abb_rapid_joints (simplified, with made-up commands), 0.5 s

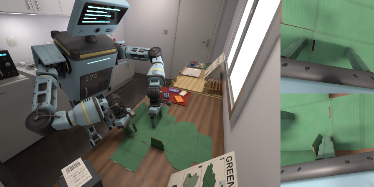R joints 79 33 -70 108 49 -78 50, 515 -92 50, 34 23 -91, 32 -94 -11, 0. L joints 118 16 -124 83 88 -56 81, 563 104 16, 17 4 -98, 20 -98 0, 109. Torso joints 433. Base. Camera 879 -470 586, -55 68 -49, 78 63 0
T_ROB_R: MoveAbsJ [79.1,33.4,-69.6,107.9,49.4,-77.8,50.2], v10, fine, tool0;
T_ROB_R: g_MoveTo 0.0;
T_ROB_L: MoveAbsJ [118.2,15.9,-123.8,83.1,87.6,-56.4,80.9], v10, fine, tool0;
T_ROB_L: g_MoveTo 109.1;
Set_torso [433.0];
Set_base [0.0,0.0,0.0];

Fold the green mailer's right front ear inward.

T_ROB_R: MoveAbsJ [79.6,24.5,-73.2,107.3,46.2,-90.7,62.7], v150, fine, tool0;
T_ROB_R: g_MoveTo 0.5;
T_ROB_L: MoveAbsJ [117.1,14.9,-124.5,81.8,87.5,-56.6,80.0], v20, fine, tool0;
T_ROB_L: g_MoveTo 110.0;
Set_torso [432.0];
Set_base [-0.1,0.0,0.0];
